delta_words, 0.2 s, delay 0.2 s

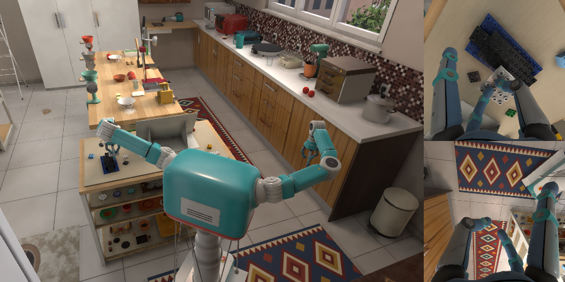R 608 1000 1334, -1 100 1, -95 -1 32, 19, tips 0 -16 123, 92 0 112, 0 16 123, -96 0 109. L -588 1101 1463, -1 100 -1, -94 -1 -34, 7, tips 0 10 123, 81 0 120, 0 -11 123, -80 0 120. Base. Camera 1202, 2 56 83, 100 -4 0

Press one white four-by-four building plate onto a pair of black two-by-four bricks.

R right 0 close 1t500500500i504500496m500501501r501500501 L left 45 down 30 away 6 ccw 4 close 7t500494497i501500499m500509495r500500500
